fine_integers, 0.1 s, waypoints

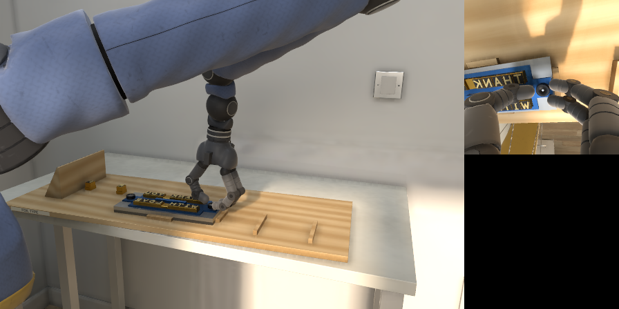R 642 -238 46, -2 10 -99, -6 -99 -10, 22, tips 0 -23 159, 15 22 160, -15 21 160. Base. Camera -232 -723 447, 87 42 -26, 44 -90 1
64192,-23824,4626,-30408,840,342,2220,0,-2335,15892,1517,2165,16010,-1517,2103,15978,0,0,0

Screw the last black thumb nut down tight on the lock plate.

64104,-23930,4629,-29878,-5677,-2,2231,0,-2340,15882,1517,2091,15999,-1517,2065,15968,-3,4,4
